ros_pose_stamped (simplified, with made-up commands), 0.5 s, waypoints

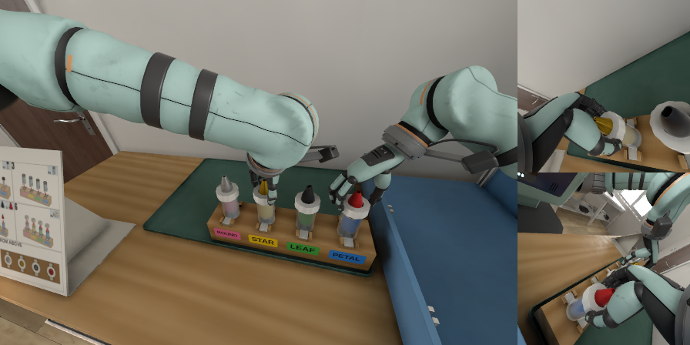R 513 -78 1010, -1 0 -100, -26 97 0, 42, tips 13 13 104, 18 68 105, 3 67 105. L 517 98 1011, 0 0 -100, -82 -57 0, 42, tips 13 -12 104, 18 -68 105, 3 -67 105. Base. Head 14 21. Camera 222 22 1275, 79 23 -57, 24 -97 -6
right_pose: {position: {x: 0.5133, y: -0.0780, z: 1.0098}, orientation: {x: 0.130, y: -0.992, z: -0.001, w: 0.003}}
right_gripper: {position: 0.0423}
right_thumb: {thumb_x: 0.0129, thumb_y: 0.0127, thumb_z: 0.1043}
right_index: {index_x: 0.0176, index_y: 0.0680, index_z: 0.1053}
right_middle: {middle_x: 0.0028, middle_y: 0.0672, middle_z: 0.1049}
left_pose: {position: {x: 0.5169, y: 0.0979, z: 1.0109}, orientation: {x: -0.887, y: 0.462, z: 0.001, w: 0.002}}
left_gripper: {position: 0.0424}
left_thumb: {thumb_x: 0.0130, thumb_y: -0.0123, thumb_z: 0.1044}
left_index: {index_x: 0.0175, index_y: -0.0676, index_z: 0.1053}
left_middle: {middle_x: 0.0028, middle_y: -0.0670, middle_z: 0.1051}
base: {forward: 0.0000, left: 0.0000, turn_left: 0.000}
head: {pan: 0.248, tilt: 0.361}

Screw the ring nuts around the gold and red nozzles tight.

right_pose: {position: {x: 0.5126, y: -0.0783, z: 1.0099}, orientation: {x: -0.160, y: -0.987, z: -0.002, w: 0.004}}
right_gripper: {position: 0.0282}
right_thumb: {thumb_x: 0.0133, thumb_y: 0.0200, thumb_z: 0.1034}
right_index: {index_x: 0.0177, index_y: 0.0606, index_z: 0.1043}
right_middle: {middle_x: 0.0037, middle_y: 0.0630, middle_z: 0.1049}
left_pose: {position: {x: 0.5158, y: 0.0980, z: 1.0104}, orientation: {x: -0.718, y: 0.697, z: -0.001, w: -0.001}}
left_gripper: {position: 0.0282}
left_thumb: {thumb_x: 0.0129, thumb_y: -0.0207, thumb_z: 0.1035}
left_index: {index_x: 0.0172, index_y: -0.0603, index_z: 0.1053}
left_middle: {middle_x: 0.0036, middle_y: -0.0639, middle_z: 0.1050}
base: {forward: 0.0002, left: 0.0000, turn_left: 0.000}
head: {pan: 0.247, tilt: 0.359}
